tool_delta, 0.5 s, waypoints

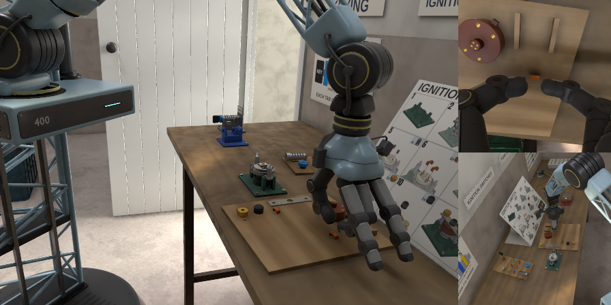R 203 342 600, -1 100 0, 41 1 -91, 16, tips 0 -21 158, 30 124 157, 0 18 160, -30 124 158. Camera 376, 1 33 94, 100 -3 0

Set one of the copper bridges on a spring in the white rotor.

R500501517500500500500t500500500i500500500m500500501r500501499
